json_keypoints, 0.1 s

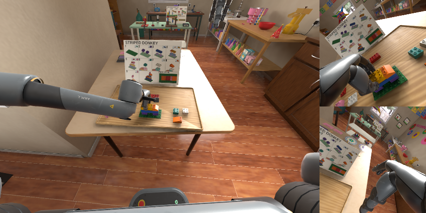R 642 -242 1153, 0 0 -100, 95 -30 0, 96, tips 17 -13 122, 29 106 123, 6 107 125, -18 107 121. L 534 49 803, 4 -2 -100, -99 13 -5, 25, tips 16 -27 123, 25 -68 124, 6 -68 124, -14 -43 57. Base. Camera 127 -3 1225, 68 -3 -73, -5 -100 0
{"right": {"points": [641.7, -241.6, 1273.4, 586.7, -223.9, 1153.4, 697.2, -259.2, 1153.5], "thumb": [16.8, -12.7, 121.9], "index": [29.1, 106.0, 123.5], "middle": [5.6, 107.0, 124.6], "ring": [-18.0, 106.8, 121.1]}, "left": {"points": [529.0, 51.7, 922.4, 511.9, 51.8, 801.5, 556.6, 45.9, 803.6], "thumb": [16.3, -26.6, 123.0], "index": [25.5, -68.1, 124.3], "middle": [5.6, -68.4, 123.7], "ring": [-13.5, -42.6, 56.6]}, "base": [0.0, 0.0, 0.000]}

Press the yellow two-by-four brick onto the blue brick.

{"right": {"points": [644.3, -241.9, 1271.9, 589.0, -224.2, 1152.0, 699.5, -259.5, 1151.9]}, "left": {"points": [530.2, 52.5, 905.7, 519.0, 51.9, 785.2, 549.4, 47.8, 786.3], "thumb": [21.4, -59.2, 110.4], "index": [24.0, -50.5, 118.9], "middle": [5.6, -52.3, 117.5], "ring": [-13.5, -42.8, 56.7]}, "base": [-0.1, 0.0, 0.000]}
